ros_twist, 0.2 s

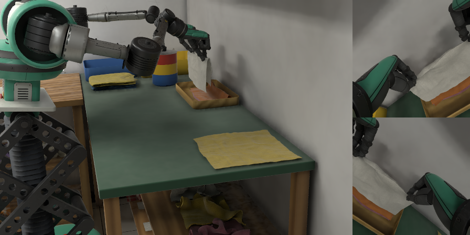R 669 15 191, 31 -2 -95, 95 -1 31, 0, tips 14 41 126, 18 52 126, 6 45 63, -10 43 56, -22 42 51. L 705 193 193, 32 -10 -94, -90 28 -34, 0, tips 14 -37 123, 21 -45 124, 4 -49 125, -13 -47 122, -28 -49 109. Base. Camera -106 -1600 533, 35 88 -31, 92 -38 -4

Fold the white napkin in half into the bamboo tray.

right_twist: {linear: {x: 0.002, y: 0.002, z: 0.000}, angular: {x: 0.00, y: 0.00, z: 0.00}}
right_gripper: {position: 0.001}
right_thumb: {thumb_x: 0.000, thumb_y: 0.000, thumb_z: 0.000}
right_index: {index_x: 0.000, index_y: 0.000, index_z: 0.000}
right_middle: {middle_x: 0.000, middle_y: 0.000, middle_z: 0.000}
right_ring: {ring_x: 0.000, ring_y: 0.000, ring_z: 0.000}
right_little: {little_x: 0.000, little_y: 0.000, little_z: 0.000}
left_twist: {linear: {x: 0.002, y: 0.002, z: 0.001}, angular: {x: 0.00, y: 0.00, z: 0.00}}
left_gripper: {position: 0.000}
left_thumb: {thumb_x: 0.000, thumb_y: 0.000, thumb_z: 0.000}
left_index: {index_x: 0.000, index_y: 0.000, index_z: 0.000}
left_middle: {middle_x: 0.000, middle_y: 0.000, middle_z: 0.000}
left_ring: {ring_x: 0.000, ring_y: 0.000, ring_z: 0.000}
left_little: {little_x: 0.000, little_y: 0.000, little_z: 0.000}
cmd_vel: {linear: {x: 0.000, y: 0.000}, angular: {z: 0.00}}
